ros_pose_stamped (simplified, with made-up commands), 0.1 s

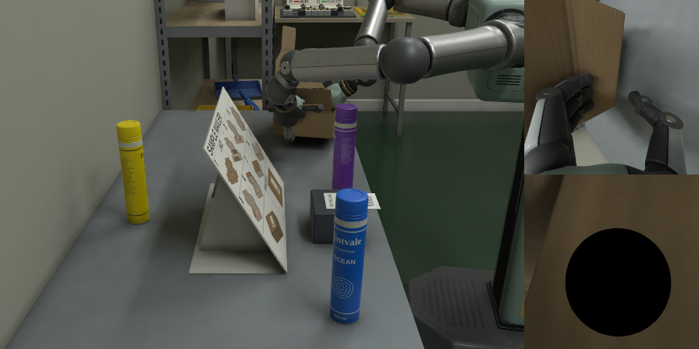R 603 -145 43, 79 -4 -61, 2 100 -4, 0, tips 0 -11 145, 23 9 147, 0 4 146, -23 -1 144. L 609 151 100, -2 -76 -65, 1 65 -76, 52, tips 0 35 145, 23 -35 147, 0 -34 147, -23 -34 147. Base. Camera 377 1672 624, 19 -89 -40, -98 -21 -1
right_pose: {position: {x: 0.6028, y: -0.1454, z: 0.0429}, orientation: {x: 0.001, y: 0.898, z: -0.022, w: 0.440}}
right_gripper: {position: 0.0000}
right_thumb: {thumb_x: 0.0000, thumb_y: -0.0109, thumb_z: 0.1448}
right_index: {index_x: 0.0230, index_y: 0.0092, index_z: 0.1465}
right_middle: {middle_x: 0.0000, middle_y: 0.0040, middle_z: 0.1462}
right_ring: {ring_x: -0.0230, ring_y: -0.0013, ring_z: 0.1437}
left_pose: {position: {x: 0.6090, y: 0.1508, z: 0.1001}, orientation: {x: -0.009, y: -0.908, z: 0.419, w: 0.006}}
left_gripper: {position: 0.0517}
left_thumb: {thumb_x: 0.0000, thumb_y: 0.0350, thumb_z: 0.1445}
left_index: {index_x: 0.0230, index_y: -0.0346, index_z: 0.1469}
left_middle: {middle_x: 0.0000, middle_y: -0.0344, middle_z: 0.1469}
left_ring: {ring_x: -0.0230, ring_y: -0.0341, ring_z: 0.1470}
base: {forward: 0.0000, left: 0.0000, turn_left: 0.000}

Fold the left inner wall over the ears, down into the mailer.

right_pose: {position: {x: 0.6018, y: -0.1434, z: 0.0363}, orientation: {x: -0.003, y: 0.897, z: -0.026, w: 0.441}}
right_gripper: {position: 0.0001}
right_thumb: {thumb_x: 0.0000, thumb_y: 0.0199, thumb_z: 0.1262}
right_index: {index_x: 0.0230, index_y: -0.0089, index_z: 0.1386}
right_middle: {middle_x: 0.0000, middle_y: -0.0110, middle_z: 0.1374}
right_ring: {ring_x: -0.0230, ring_y: -0.0102, ring_z: 0.1387}
left_pose: {position: {x: 0.6103, y: 0.1680, z: 0.0979}, orientation: {x: -0.009, y: -0.913, z: 0.409, w: 0.005}}
left_gripper: {position: 0.0550}
left_thumb: {thumb_x: 0.0000, thumb_y: 0.0354, thumb_z: 0.1449}
left_index: {index_x: 0.0230, index_y: -0.0381, index_z: 0.1473}
left_middle: {middle_x: 0.0000, middle_y: -0.0373, middle_z: 0.1470}
left_ring: {ring_x: -0.0230, ring_y: -0.0371, ring_z: 0.1473}
base: {forward: 0.0002, left: 0.0000, turn_left: 0.000}
